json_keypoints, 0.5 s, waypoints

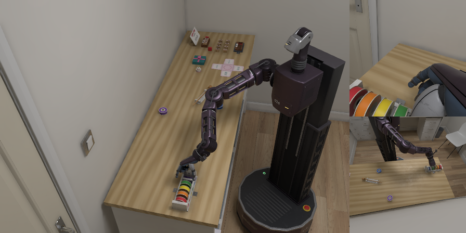R 683 -78 917, 40 32 -86, 63 -78 0, 50, tips 13 -3 105, 13 81 105, 6 37 62, -9 34 55, -18 33 49. Base. Camera 1276 811 2271, -40 -63 -67, -81 58 -7
{"arm": {"points": [634.9, -116.3, 1020.3, 661.3, -50.5, 917.4, 704.9, -104.8, 917.5], "thumb": [13.1, -3.1, 104.5], "index": [12.5, 81.4, 105.5], "middle": [5.5, 36.8, 62.0], "ring": [-8.6, 34.2, 54.8], "little": [-18.3, 33.4, 49.5]}, "base": [0.0, 0.0, 0.000]}

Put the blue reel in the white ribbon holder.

{"arm": {"points": [635.5, -116.4, 1035.9, 662.3, -51.0, 933.1, 705.1, -104.3, 933.0], "thumb": [13.1, -3.0, 104.5], "index": [12.6, 82.1, 105.4], "middle": [5.5, 36.9, 62.1], "ring": [-8.7, 34.2, 55.0], "little": [-18.1, 33.4, 49.5]}, "base": [0.2, 0.1, 0.000]}
